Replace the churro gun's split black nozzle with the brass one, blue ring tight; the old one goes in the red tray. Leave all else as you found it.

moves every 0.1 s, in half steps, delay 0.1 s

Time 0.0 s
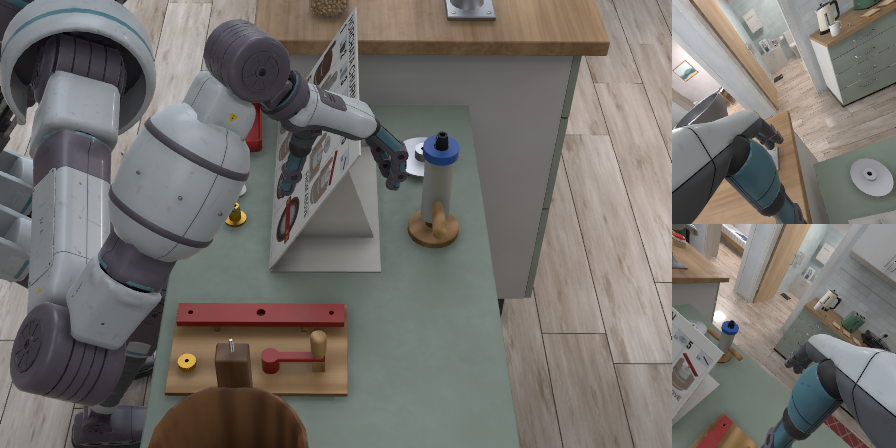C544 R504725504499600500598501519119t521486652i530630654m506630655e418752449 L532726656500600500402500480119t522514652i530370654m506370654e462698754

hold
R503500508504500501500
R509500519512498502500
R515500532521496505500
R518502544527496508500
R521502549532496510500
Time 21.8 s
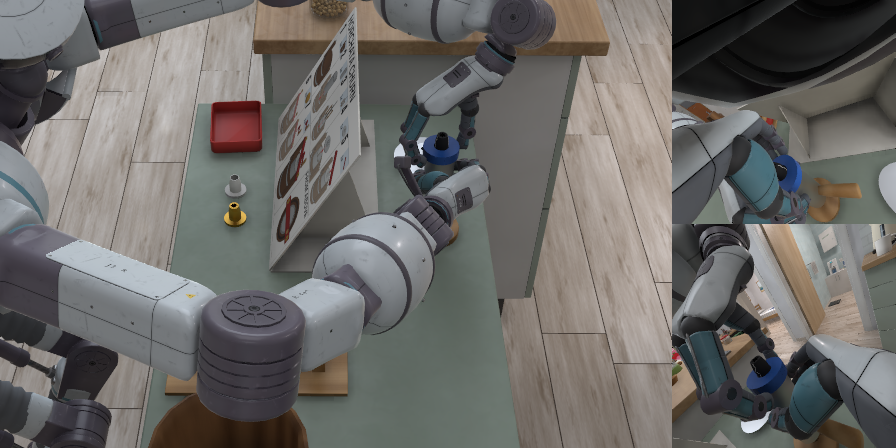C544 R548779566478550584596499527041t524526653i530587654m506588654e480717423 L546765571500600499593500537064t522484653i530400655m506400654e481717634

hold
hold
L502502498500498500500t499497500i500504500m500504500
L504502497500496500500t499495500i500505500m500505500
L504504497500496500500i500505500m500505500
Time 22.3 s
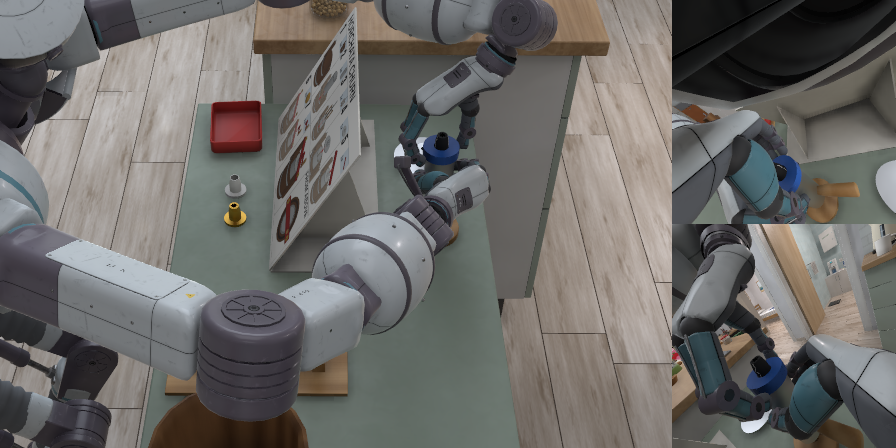C544 R548779566478550584596499527041t524526653i530587654m506588654e480717423 L546765571500600500593500537063t522484653i530400655m506400654e481717633

L502504500500492502500t500501500i500506500m500505500
L502502500500472502500i500506500m500505500e491496522
L502502500500448500500i500506500m500505500
L502500502500420500500i500501500m500505500e466500576
L502502500498398500500t501481497i500513497m500505498e450498600
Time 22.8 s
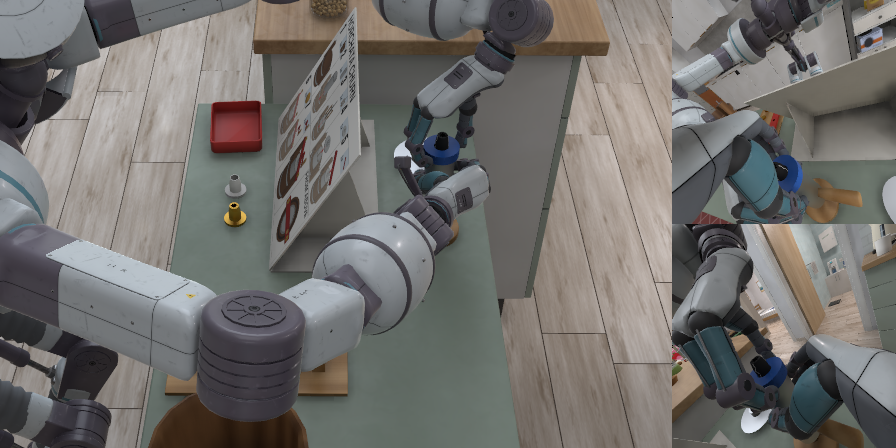C544 R548779566478550584596499527041t524526653i530587654m506588654e480717423 L546765570500600501583499555055t521484654i530408655m506408655e479717638

L504500501498388500500t503461491i499524493m500511496
L504500501496388501500t505447483i499534488m500516494e429488609
L504498501496394499500t505450484m501517495
L504498499496400499500t506448483i499536488m501519494e436466578
L506498499496408499500
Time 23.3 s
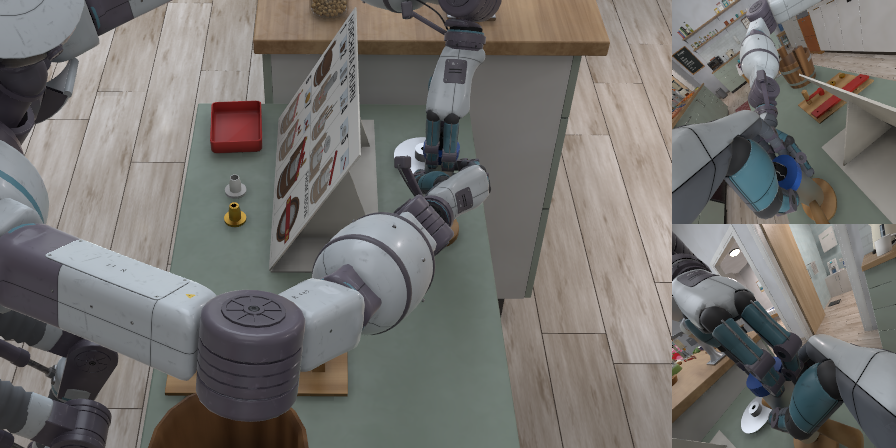C544 R548779566478550584596499527041t524526653i530587654m506588654e480717423 L546765570499600502505498600050t521480653i530410654m505409654e464714662

L504498501498418498500e455448539
L504498501498424498500
L504500501498428498500
L504500501498430498500e474436504
L504500501500432498500
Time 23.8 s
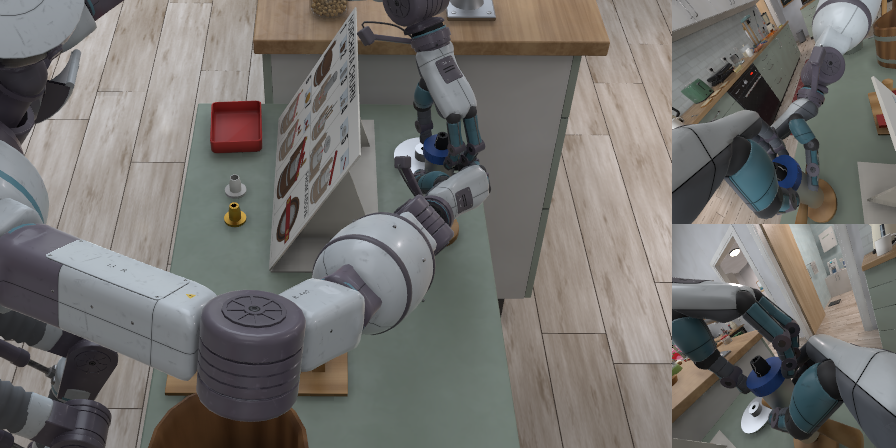C544 R548779567477550584596499527041t524526653i530587654m506588654e480717423 L547765569499600501437499577049t521480653i530410654m505410654e454701671

L502500500500432498500e495474495
L502500502500430498500e510522499
L503500504500426498500e521544495
L502500502500422500500e531530477
L504502499502412500500
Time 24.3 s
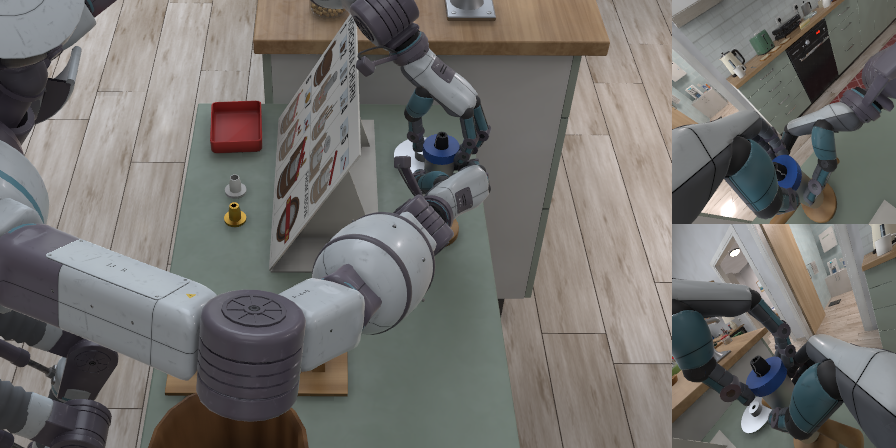C544 R548779567477550584596499527041t524526653i530587654m506588654e480717423 L547765569499600500403499526049t521479653i530409655m505409654e454698669

L502502500502402500500e547476433
L502502500502392500500
L502502500502388502500e560472398
L502502500504386501500
L502504500505386503500e557486389
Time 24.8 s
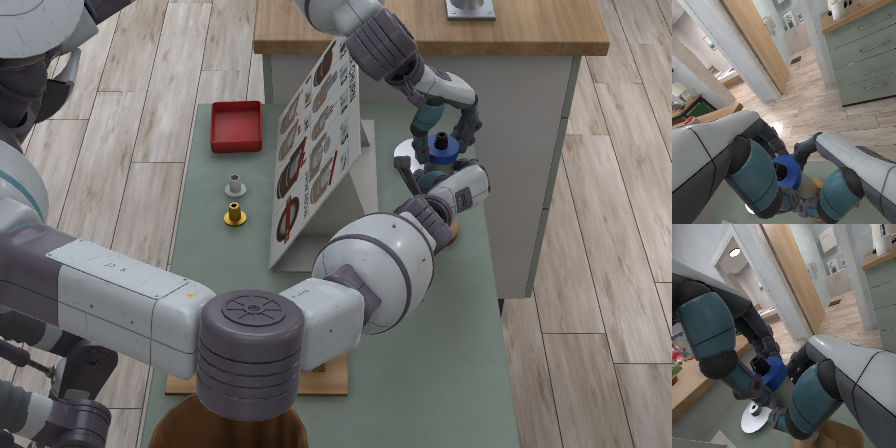C544 R548779567477550584596499527041t524526653i530587654m506588654e480717423 L548765570500600498419499441049t521479653i530409655m505409654e466695653

L500504498503386504500e542458383
L500504498503386504500t505449482e529438379
R500518500 L500504498503386504500e522448386
L500504498503390504500e517462396
L502504498501414504500e513482425
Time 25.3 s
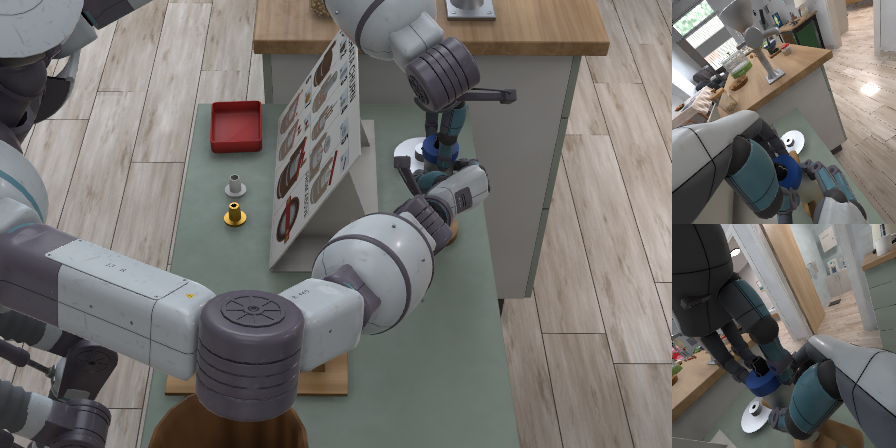C544 R548779566477550584596499527041t524526653i530587654m506588654e480718423 L547764571501600499508499400049t522479653i530409655m505409654e476685625

L502504498500442502500
L502504498500470502500
hold
hold
Lt502459489i500530492m501515496
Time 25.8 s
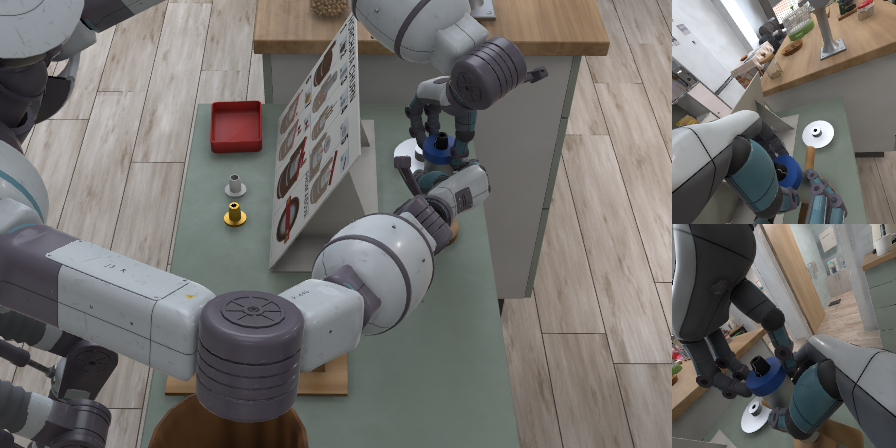C544 R548779566477550584596499527041t524526653i530587654m506588654e480718423 L547764571500600500552500415049t522479653i530409655m505409654e478684615

L504504497500502500500t500484498i500512498m501506499
Lt500501500i499500500m500501500
L504504497500504500500i499500500m500500499
Li499499500m500500499
L504506497498508500500t500500499m500499500
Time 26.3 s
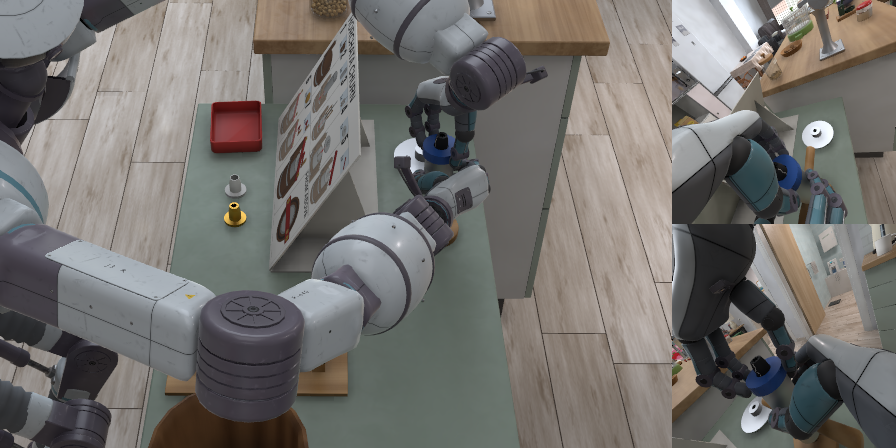C544 R548779566477550584596499527041t524526653i530587654m506588654e480718423 L547764571500600500550500414054t522481653i530407655m505407654e478684615

L504504499498526500500t500502500i500499500m500498500
L504504499500552500500t500506499i500495499m500494500e486476516
L506502497500580500500t499506500i500492499m501490500
L504500497500600498500t499503500i500492499e467462553
L502502500500610498500t500499501i500497500m501497500
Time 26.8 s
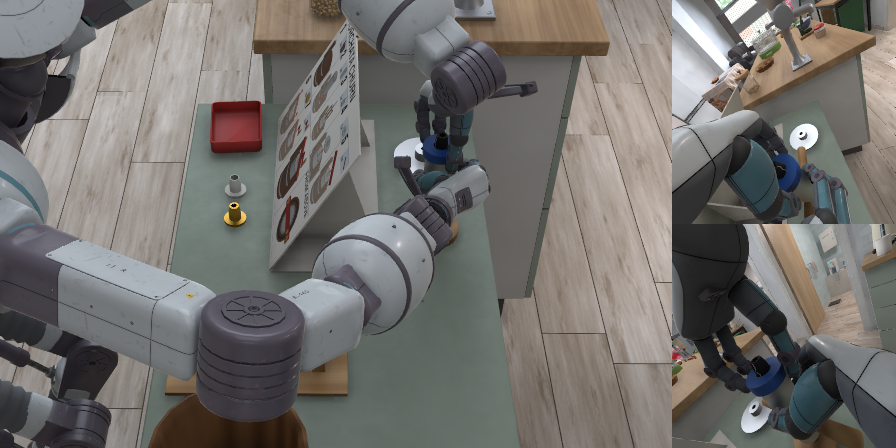C544 R548779566477550584596499527041t524526653i530587654m506588654e480717423 L548764570500600500518500402064t522486653i530402654m505401654e476680619

L502500500500614498500i500501500m500502500e465506604
L502502500498614498500e468548628
L502502502498612498500t500499500
L500502502498612498500
L500498500498612498500e443534611
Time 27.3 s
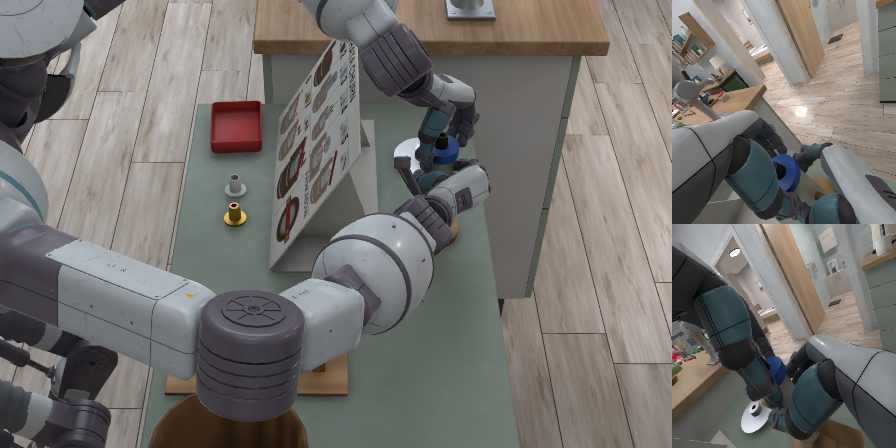C544 R548779566478550584596499527041t524526653i530587654m506588654e480717423 L548765570499600501420500440065t522485653i530399654m506400654e464685650

L500502502498604498500
L503502504496596499500e453540582
L502502502496588499500
L504500501496578499500e471532549
L502502502496572501500
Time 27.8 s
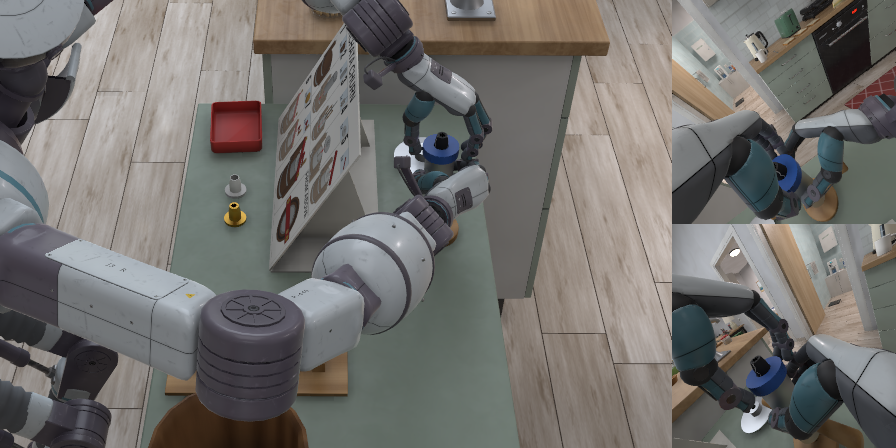C544 R548779566478550584596499527041t524526653i530587654m506588654e480717423 L547764569500600502403500524064t522484653i530399654m506400654e453694668

L505500503496570501500
L505502503496568501500
L505502503498568500500e510578515
L502504502498568502500e521600503
L503506504498572502500
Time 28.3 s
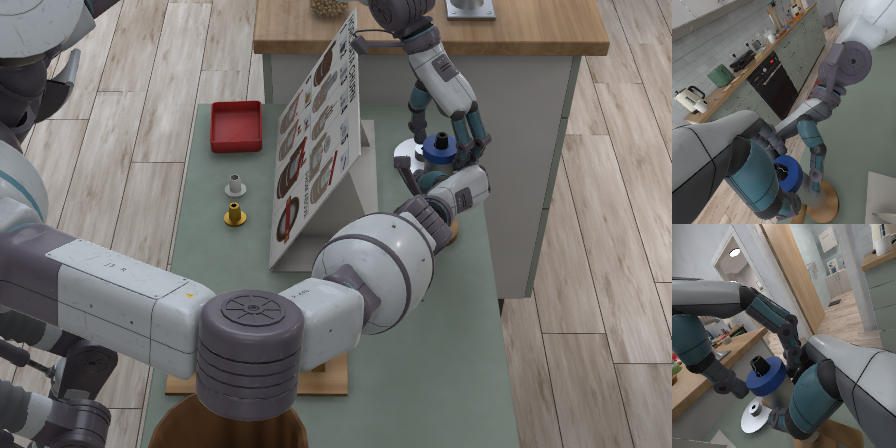C544 R548779566478550584596499527041t524526653i530587654m506588654e480717423 L547764569501600501431500572064t522484653i530399654m506400654e453704672

L503504504498576502500
L502502502498580502500
L502504502500588502500e551538444
L502506502500598502500e558524427
L502504502500606502500
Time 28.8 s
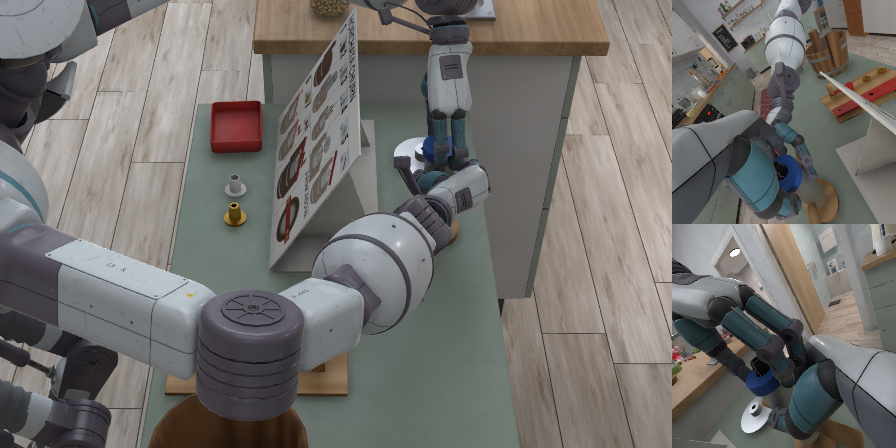C544 R548779566478550584596499527041t524526653i530587654m506588654e480717423 L546764570501600500503500600064t522484653i530399654m506400654e465722662

L502504500502610502500e569498393
L504504499502612502500e564482386
L504500499504610501500
L502502502504588501500e540482411
L502502502504558501500e522468442
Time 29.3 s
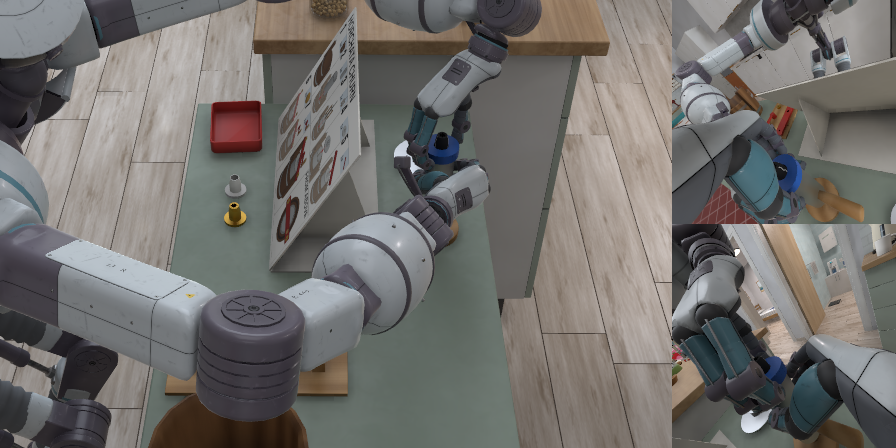C544 R548779566478550584596499527041t524526653i530587654m506588654e480717423 L546764570501600498585500553064t522484653i530399654m506400654e480721637

L503500504504530501500
L502502502
hold
hold
L502502500500498500500t500499500i500502500m500501500
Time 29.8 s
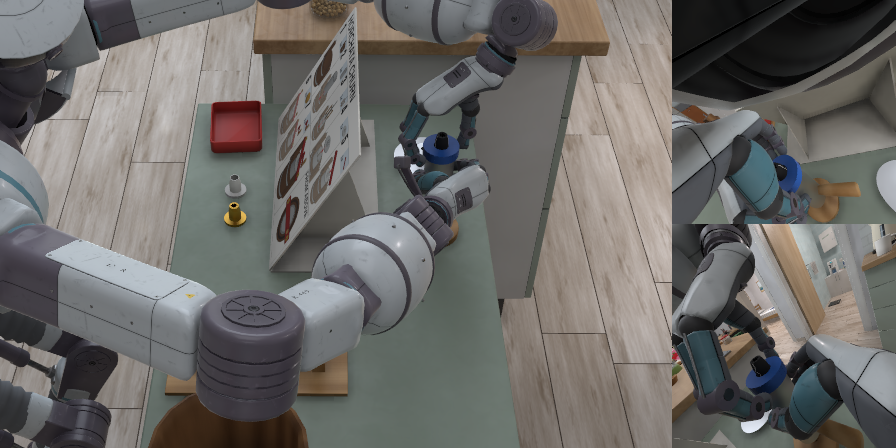C544 R548779566478550584596499527041t524526653i530587654m506588654e480717423 L546764571500600500593500536064t522484653i530399654m506400654e481718633

L502502500500496500500t500496500i500505500m500505500e500494502
L502502500500494502500t500495500e498494502
L504502499500490502500i500505500m500505500
L502502500500472500500t500501500i500504500m500505500
L502502500500450500500i500504500m500505500e481504547
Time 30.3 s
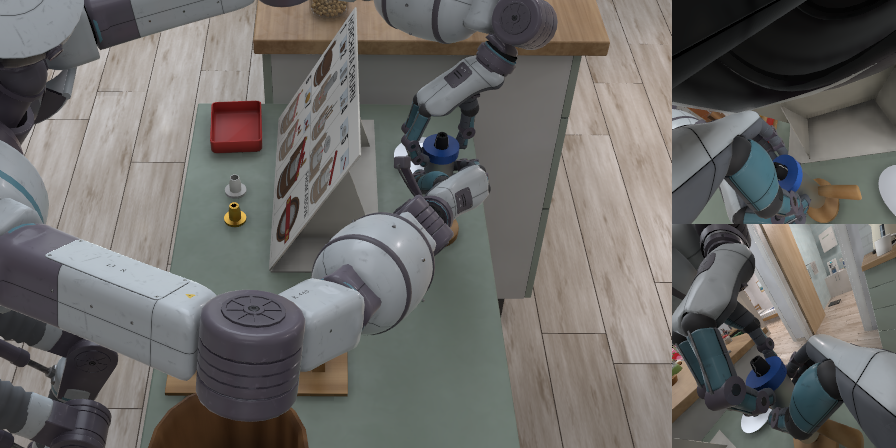C544 R548779566478550584596499527041t524526653i530587654m506588654e480717423 L546764570500600500591500542056t522482653i529405654m506405654e481717634

L502502502500420500500i500504500m500505500
L502502500498398500500t500499500i500499500m500499500e450498600
L504500501498388500500t501479497i500510498m500505498
L504498501496388501500t503461491i500523495m500512496e431484607
L504500499496394501500t505448483i500533490m501518494
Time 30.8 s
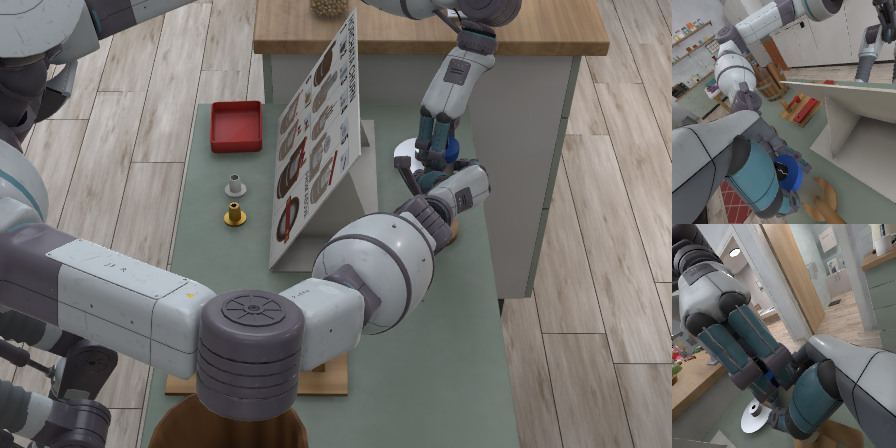C544 R548779566478550584596499527041t524526653i530587654m506588654e480717423 L546765570500600502533498594053t521481653i530407654m506408654e471716652

L504500499496400499500e433464580
L504500499496408499500t506449483i499535490m501520494
L502500500498418498500
L504500499498424498500e461442526
L504500499498428498500
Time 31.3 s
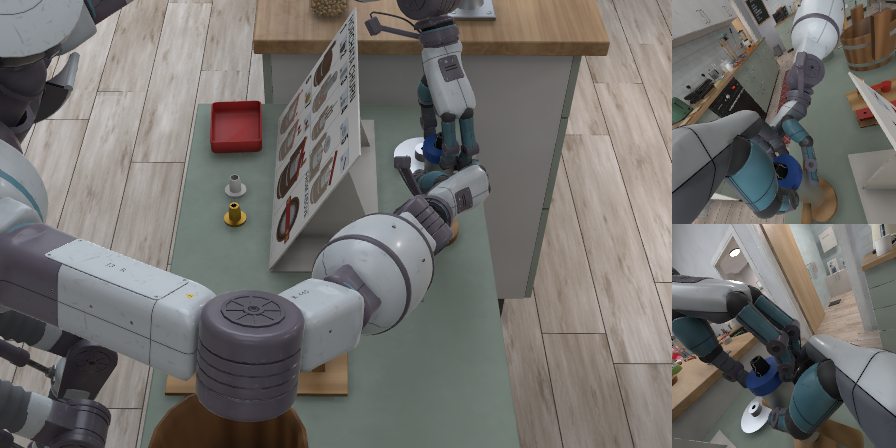C544 R548779566478550584596499527041t524526653i530587654m506588654e480718423 L547765570499600501453499588050t521479653i531408654m506409654e457707669

L504500499498432498500
L504500499500434498500
L504502499500432498500e494458489
L504502499500430500500e509500491
L504502499500426500500e523536491
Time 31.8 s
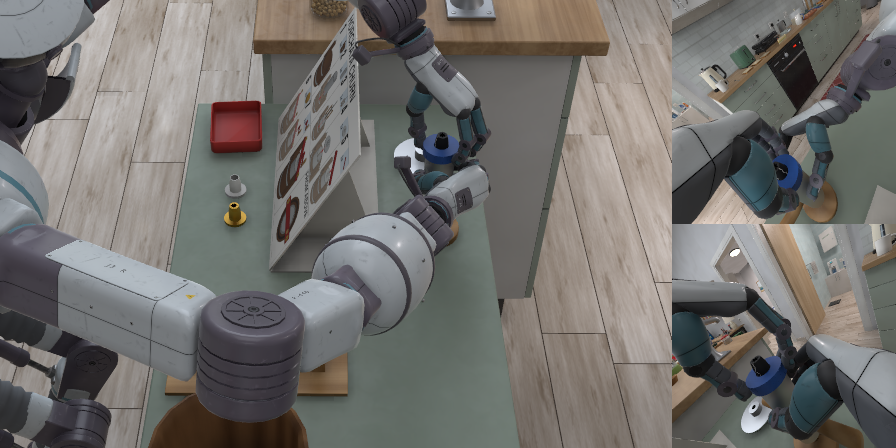C544 R548779566477550584596499527041t524526653i530587654m506588654e480718423 L547764570499600500410500544050t521479653i531408655m506409654e452693669

L504502499502422500500e532542483
L504502499502412500500
L504504499502402500500
L504504499502394502500e556472413
L506504499502390502500t507448482i499534489
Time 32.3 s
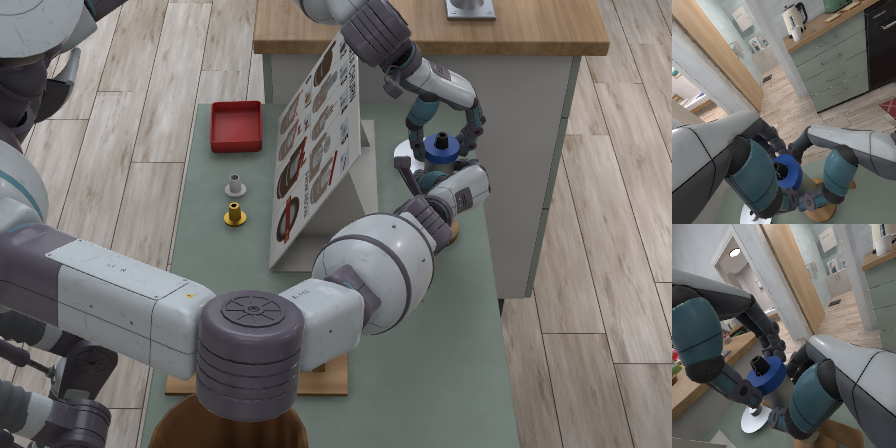C544 R548779566478550584596499527041t524526653i530587654m506588654e480718423 L547764570500600498405499468050t520480653i531408655m506409654e460698662

L504504499505386503500e560482394
L504504499505386503500e557486389
L504506499505386503500e544462383
L504506499503386504500e531440376
L502506500503386504500e522446384
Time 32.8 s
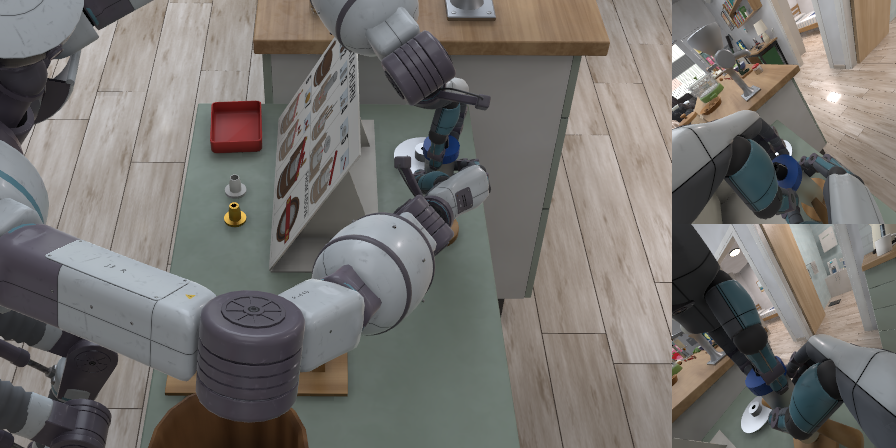C544 R548779566477550584596499527041t524526653i530587654m506588654e480718423 L548764571501600499488499401050t520480653i531409654m506409654e475688631

L502506500501390504500e517462396
L502506500501414504500e514484427
L502506500501442504500t509448482
L504506499499470504500
L504506499
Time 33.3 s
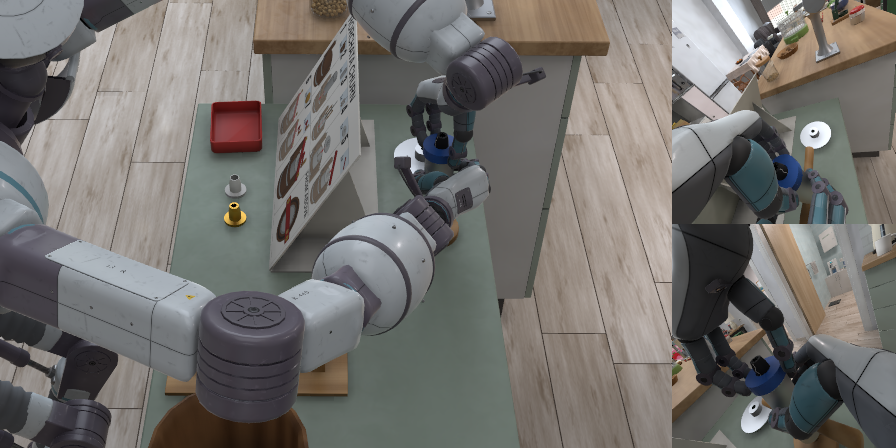C544 R548779566477550584596499527041t524526653i530587654m506588654e480718423 L547764571501600500550500414050t521480653i531409654m506409654e478683616

hold
hold
Lt506458488i498528492m501515495
L504506499500502500500t502483498i499511498m500506499
L504506499500504500500t500501500i501500500m500500501
Li501500500m500499500
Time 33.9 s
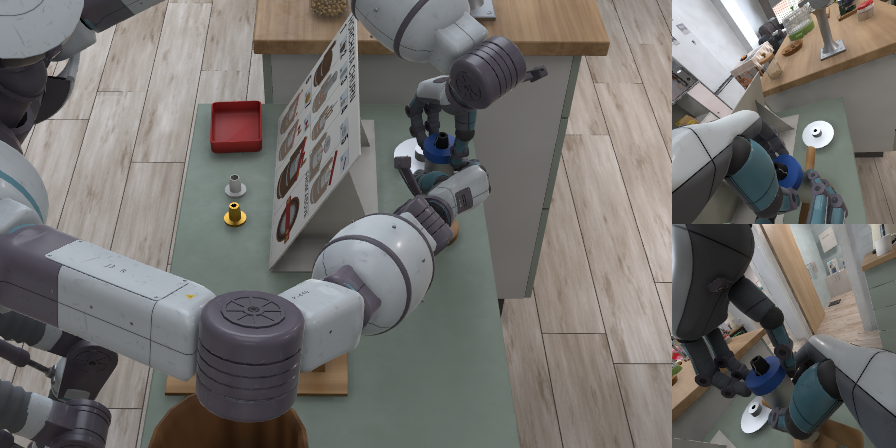C544 R548779566478550584596499527041t524526653i530587654m506588654e480718423 L547764571501600500551500414052t522480653i530408655m506408655e478684616

L504506499498504502500i501500500
L504506499498508502500t501500500i500499500m500499499
L504506499500528502500t500502500i500498500m500498500
L504504497500552500500t500506500i499494500m500494500e488478514
L504502497500580498500i499491500m500490500
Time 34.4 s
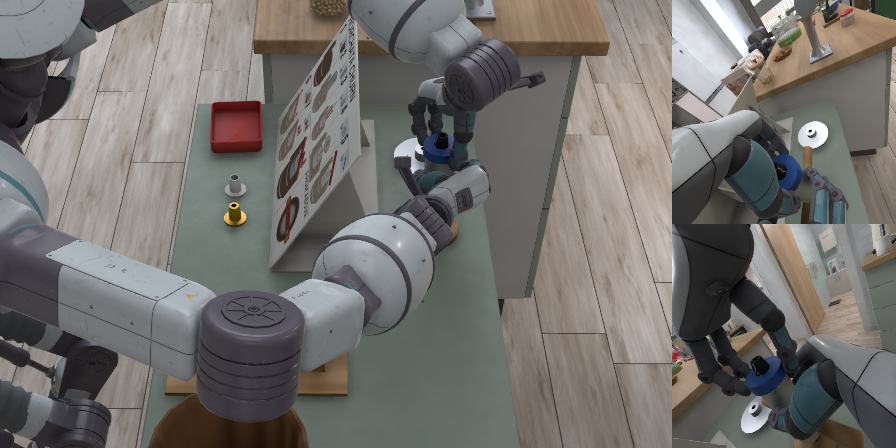C544 R548779566477550584596499527041t524526653i530587654m506588654e480718423 L548764571500600500533500406059t522484653i531404655m506405655e477682617

L504500499500600498500t500502500i499494500m500493500e467462553
L502502500500610500500t500499500i499499500m500498500
L502500498500612500500t500498500e464502600
L502502498498614498500t500498500m500502500e466544628
L502502502498614498500
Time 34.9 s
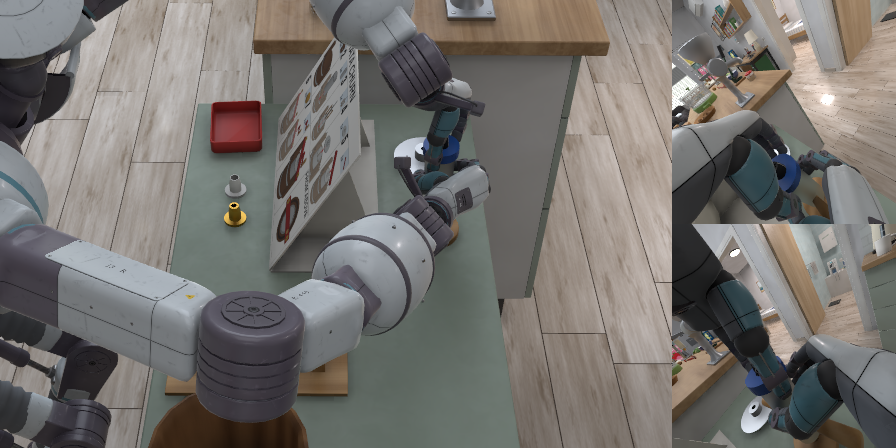C544 R548779566478550584596499527041t524526653i530587654m506588654e480718423 L548764570499600501450500413066t522486653i530399655m506399655e470678631

L501502504498612498500
L500498500496612499500e444538613
L500500500496604499500
L500502502496596499500e453540582
L500502502496586499500
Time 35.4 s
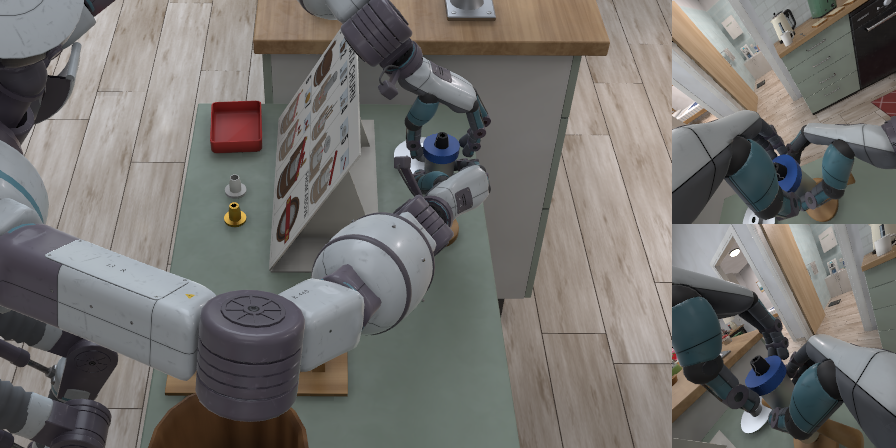C544 R548779566478550584596499527041t524526653i530587654m506588654e480717423 L547764569500600501400500493065t522485653i530399655m506400655e458689660

L503500504496578499500e473538548
L503502504496572501500
L504502501496570501500e490536526
L504502501498570500500
Re503506504 L504500501498568500500e512580512
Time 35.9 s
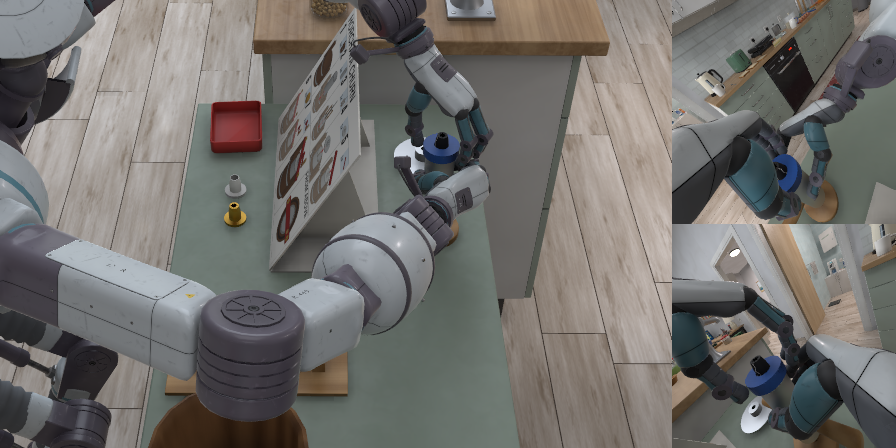C544 R548779566478550584596499527041t524526653i530587654m506588654e480717423 L547764570501600501423500564064t522485653i530400655m506400655e452699671

L502504502498568502500e521606505
L503506506498572502500
L503504504498576502500
L502504502498580502500
L502504500498588502500e551534444
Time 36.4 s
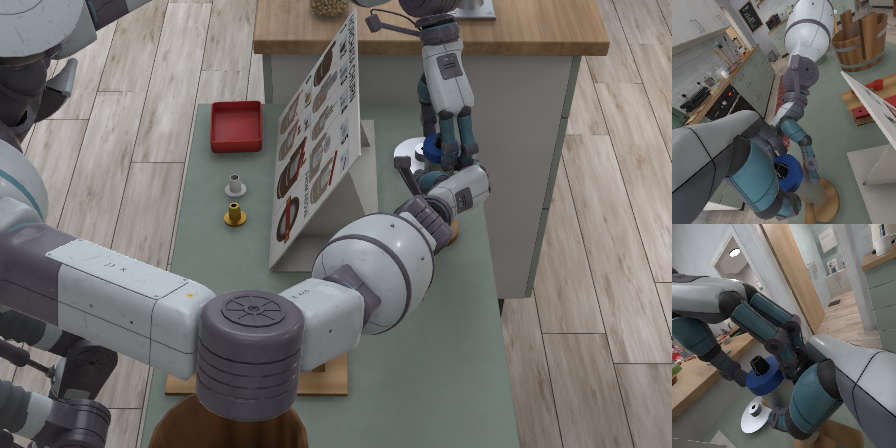C544 R548779566478550584596499526041t524526653i530587654m506588654e480717423 L546764570501600500478500598064t522485653i530400655m506400655e460719668

L502504502500598502500
L500502502500606502500
L502504500502610502500e569498393
L502504500502614502500e564478386
L502500500502610502500
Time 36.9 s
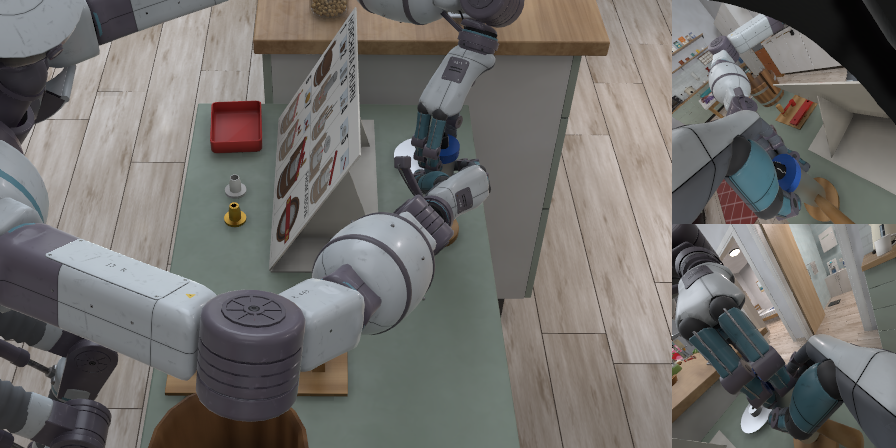C544 R548779566478550584596499527041t524526653i530587654m506588654e480717423 L546764571502600499558500581064t522485653i530400655m506400655e472723652

L502504500505588503500e539484409
L504502501505558503500e525468436
L502500502504530501500
hold
hold
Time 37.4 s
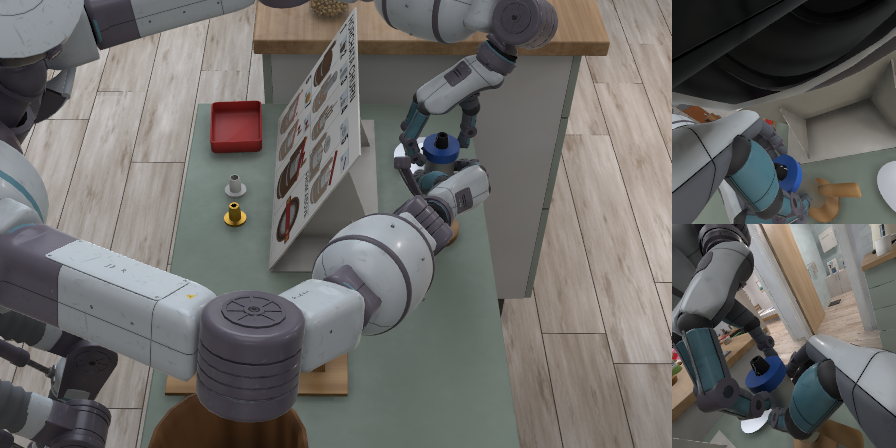C544 R548779566478550584596499527041t524526653i530587654m506588654e480717423 L546764571500600499593500536064t522485653i530400655m506400655e481717633

hold
L504502499500498500500t500499500i500501500m500502500
L504502499500496500500t500496500i500505500m500505500
L502502502500494502500t500495500
L502502502500492502500i500505500m500505500
L502502500500472500500t500501500i500505500m500505500e490496526
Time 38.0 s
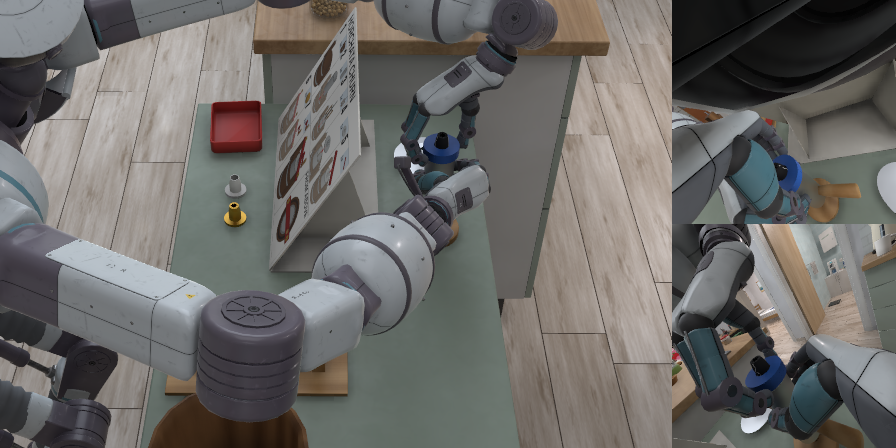C544 R548779566478550584596499527041t524526653i530587654m506588654e480718423 L546764571500600500592500539058t522482653i530403655m506404655e481717633

L502502500500448500500i500505500m500505500
L500500502498420500500i500501500m500505500e467500578
L502500500498400500500t501491499i500505499m500503499
L504500501498388500500t502471495i500517496m500509497e437490610
L504500501496386501500t504453487i500530492m501515495
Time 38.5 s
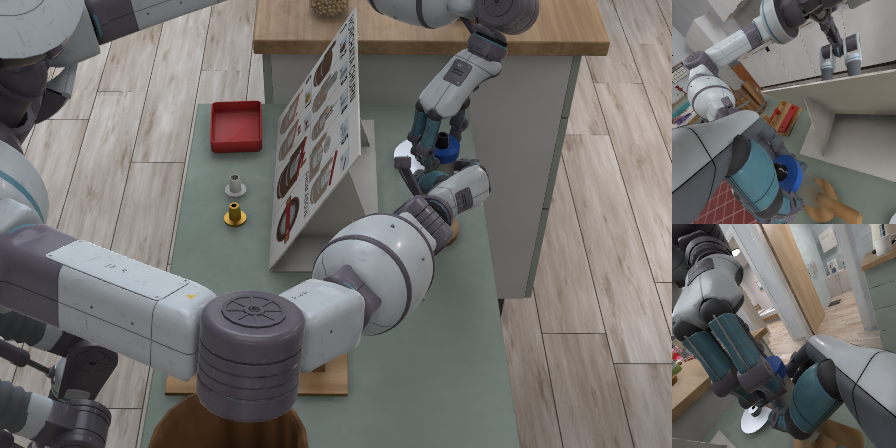C544 R548779566478550584596499527041t524526653i530587654m506588654e480718423 L546764570500600502551498586053t521482653i530407655m506408655e471716652

L504498501496392501500t505449484i499533490m501518495e431476595
L504498499496400499500t505449483i499535489m501520494
L504498499496410499500i499535489e444458559
L504498499496418499500
L504498499498424498500t505449482i498535489
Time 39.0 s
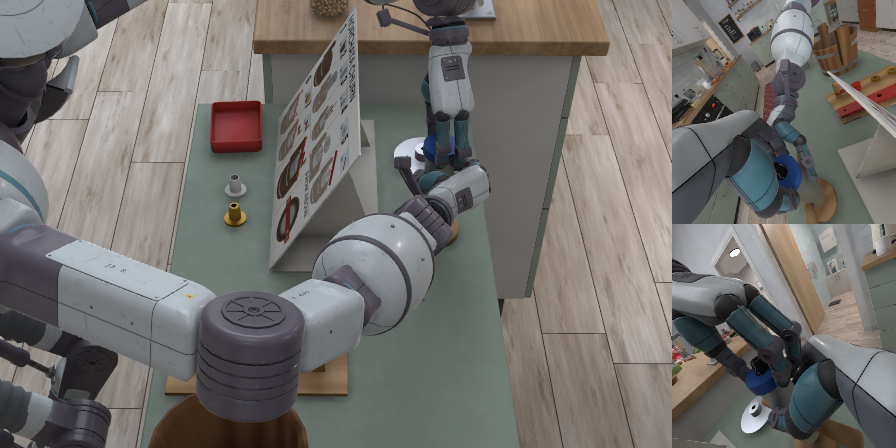C544 R548779566478550584596499527041t524526653i530587654m506588654e480718423 L547764570499600501465499594049t522479653i532409654m505409655e456707669

L504498499498428498500e468438515
L504498499498432498500
L504498501500434498500
L504498501500432500500e493460491
L504500499500430500500e509500491
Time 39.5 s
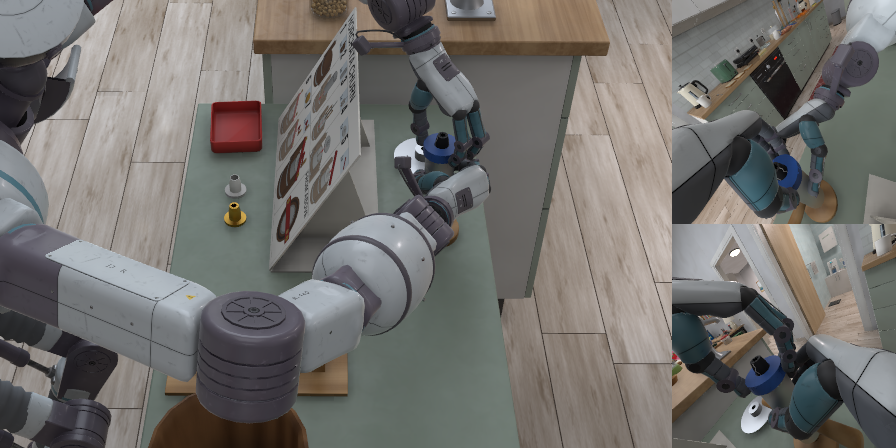C544 R548779566478550584596499527041t524526653i530587654m506588654e480718423 L547764570499600500417499555049t522479653i531409655m505409655e452693669

L504500499500426500500e523536491
L504498501500422500500e532538481
L504500501500412500500
L504500499502402500500
L504500499502394502500
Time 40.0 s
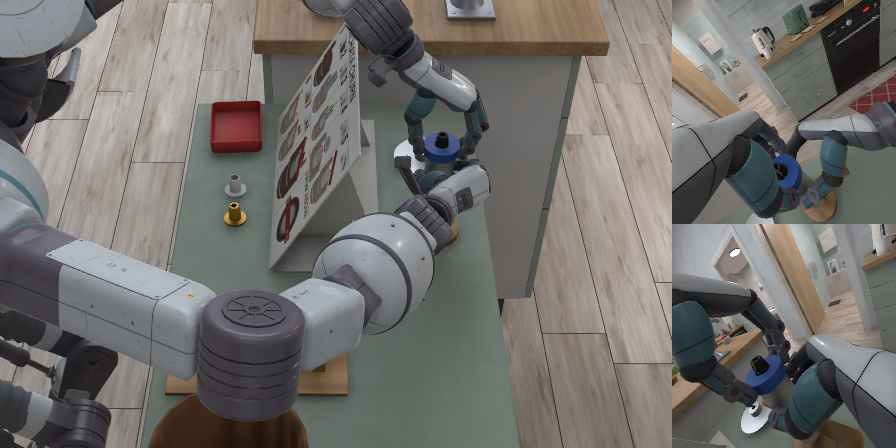C544 R548779567478550584596499527041t524526653i530587654m506588654e480718423 L547764570499600499400499495049t522479653i531409655m505409655e457698665

L506500501502390502500e560476400
L504500501502388502500e559478392
L502500500503386504500e555484391
L502502500503386506500e543458381
L502502502503386506500e529436377
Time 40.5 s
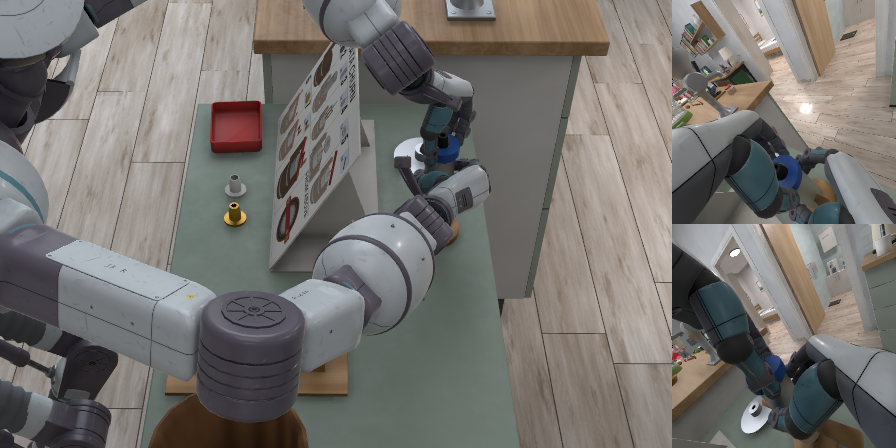C544 R548779566478550584596499527041t524526653i530587654m506588654e480718423 L548763570501600498449499414049t522479653i531409655m505409655e472694643

L500500500503386504500e522444384
L500500500501390504500e516460399
L502500502501414504500e512480428
L502500500500442502500
L502500500498470502500
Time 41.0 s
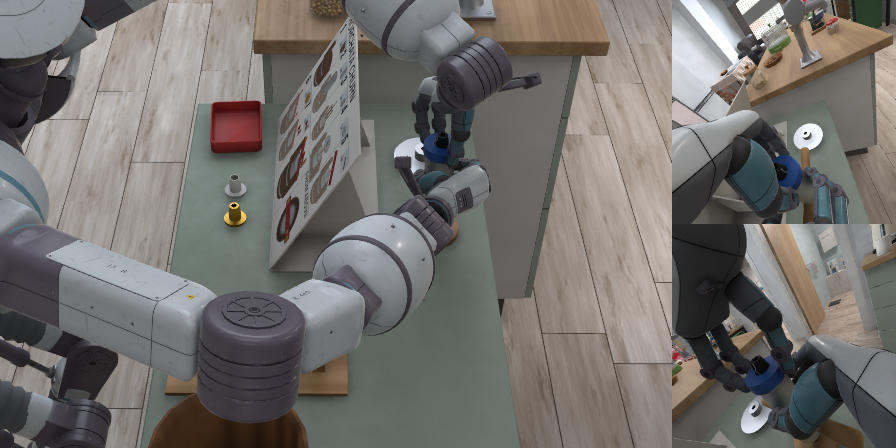C544 R548779566477550584596499527041t524526653i530587654m506588654e480718423 L548763571501600501544500410049t521479653i531409655m505409655e478683616

L502500500498488502500
hold
hold
L502502500500502500500t504458488i498528492m501516495
L502506500t501483497i499511498m501506498
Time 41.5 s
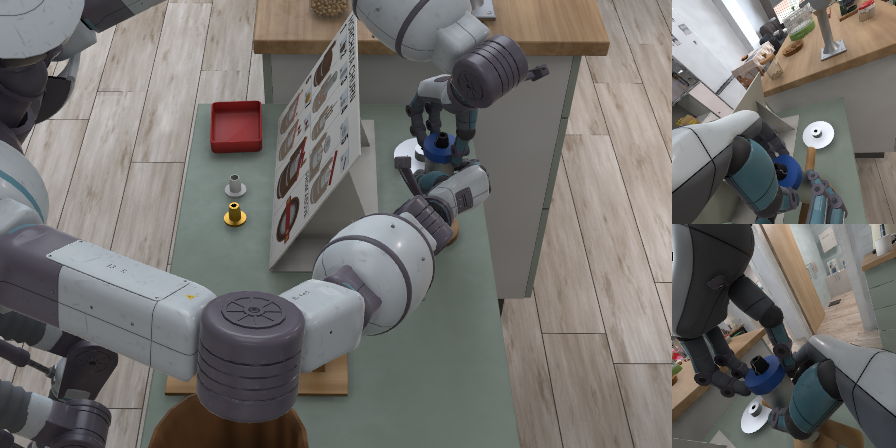C544 R548779566478550584596499527041t524526653i530587654m506588654e480718423 L548763571500600500552500415049t521479653i531409655m505409655e478684615

L502506500498504500500t500501500i501500500m500500501
Li501500500m500499500
L502506500500504502500i500499500
L502506498500506502500t500499500m500499500
L504504497500524500500t500501500i500498500m500497500
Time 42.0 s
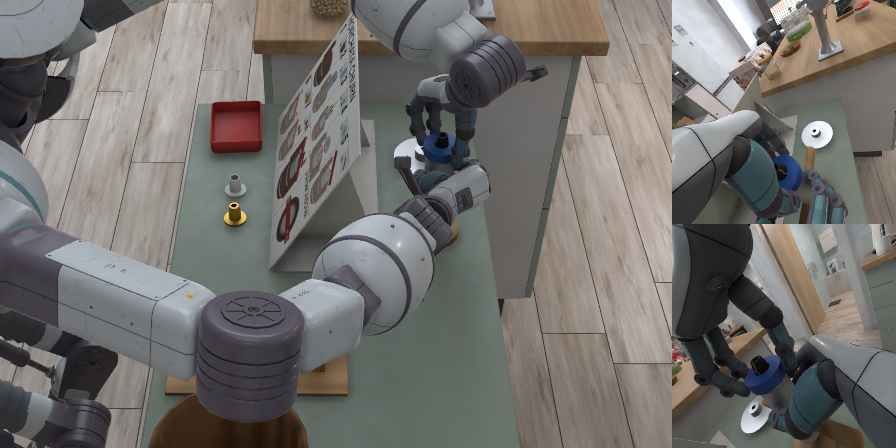C544 R548779566478550584596499527041t524526653i530587654m506588654e480718423 L547763571500600500550500413054t521482653i531407655m505407655e478684616

L504504499500548500500t500505500i500494500m500494500e486478516
L504502499500574498500t500507500i499490500m501490499
L504500499500592498500t500503500i499492500m501493499e469462549
L502500500500602498500i499497500m501498500
L502500500500604500500t500498500i500502500e468494583
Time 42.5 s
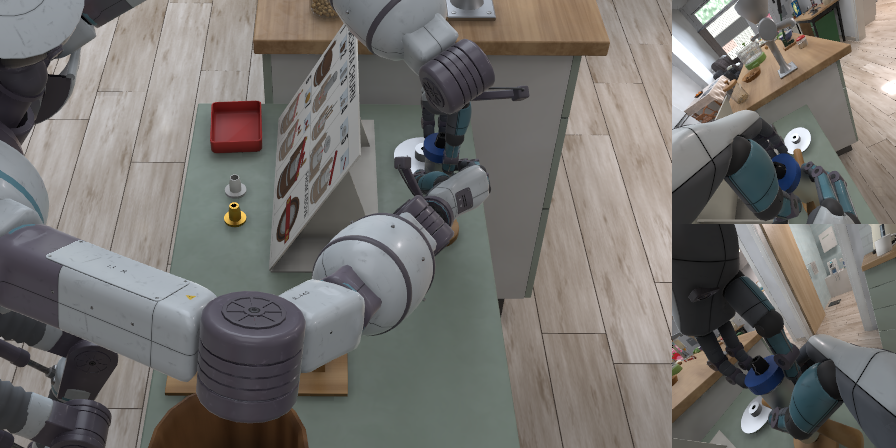C544 R548779566478550584596499527041t524526653i530587654m506588654e480718423 L548764571500600500493500400069t521487653i530397655m506398654e472677625

L500502498498604500500t500498500i500503500m500502500e469526608
L502502500498604498500e467550622
L502500502498604498500
L500500502498602498500
L500500500496602499500e446532601
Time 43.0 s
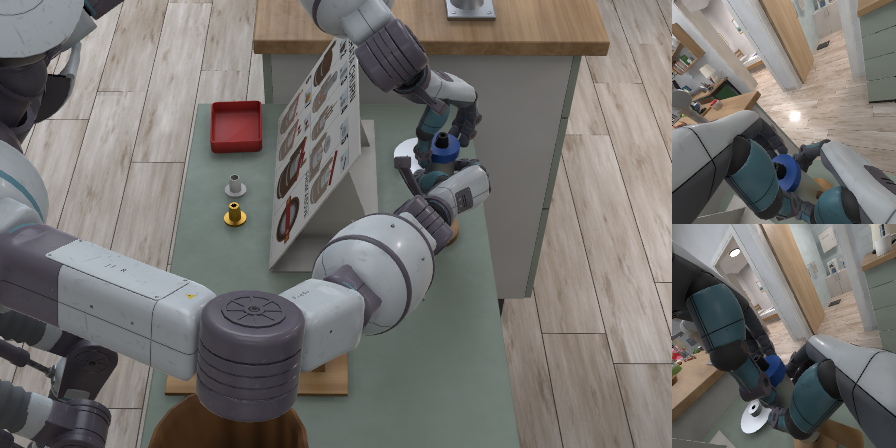C544 R548779566478550584596499527041t524526653i530587654m506588654e480718423 L548764570499600502415500447064t522485653i530400655m506400654e463686652

L500502500496602499500
L500500502496594499500e455538577
L503500504496586499500
L504500501496572501500
L504502501496556501500e486530528
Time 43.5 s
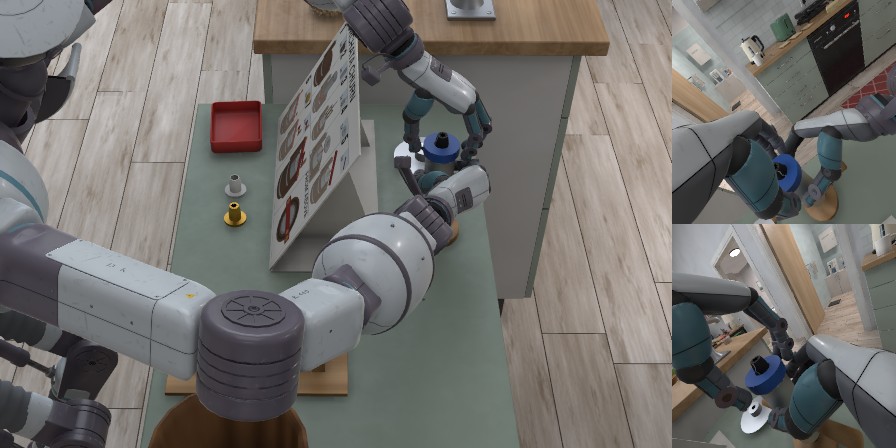C544 R548779566478550584596499527041t524526653i530587654m506588654e480718423 L547763570500600502404500528064t522485653i530400655m506400654e453695669

L504502501496536501500
L502502502496516501500
hold
hold
hold
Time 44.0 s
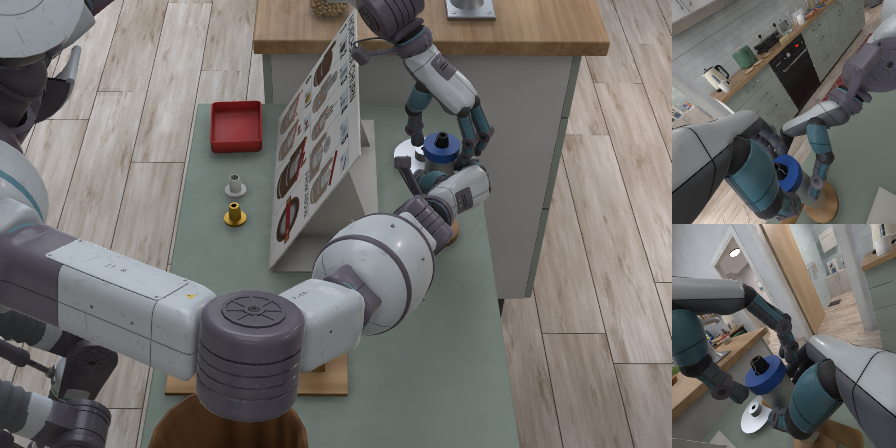C544 R548779566478550584596499527041t524526653i530587654m506588654e480718423 L547764570500600500412500548064t522485653i530400655m506400654e452697671

L502502502500498500500t500497500i500503500m500503500
L502502502500496500500t500496500i500505500m500505500
L502502500500494502500t500496500i500505500
L502502500500492502500t500496500i500505500m500505500
L502502500500476500500t500496500i500506500m500505500
